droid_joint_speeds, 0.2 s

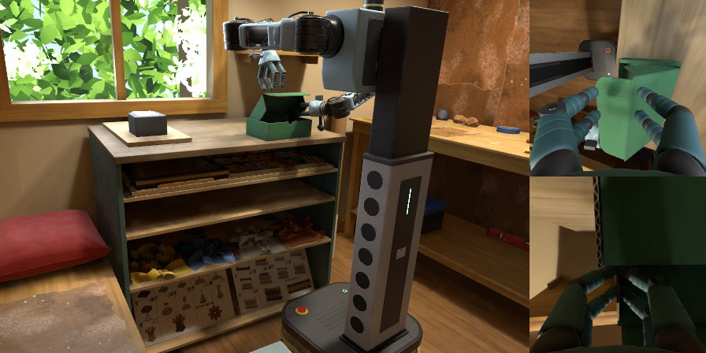R joints 61 41 -114 123 -35 -93 20, 474 -121 962, 99 -2 -15, 2 100 0, 0, tips 19 -6 131, 19 7 131, -19 7 131, -19 -7 130. L joints 89 20 -81 79 101 -105 -118, 463 55 1063, -26 -1 -96, 96 0 -26, 50, tips 19 33 131, 19 -33 131, -19 -33 131, -19 33 131. Torso joints 748. Base. Camera -798 1043 1180, 76 -58 -29, -60 -80 4

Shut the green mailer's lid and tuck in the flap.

[0.00, 0.00, 0.00, 0.00, 0.00, 0.01, 0.01, 1.00, 0.000, 0.000, 0.000, 0.000, 0.000, 0.000, 0.000, 0.000, 0.000, 0.000, 0.000, 0.000, 0.02, -0.75, -0.06, -0.71, -0.06, 0.09, 0.02, 0.55, 0.000, 0.000, 0.000, 0.000, 0.000, 0.000, 0.000, 0.000, 0.000, 0.000, 0.000, 0.000, 0.001, 0.000, 0.000, 0.00]
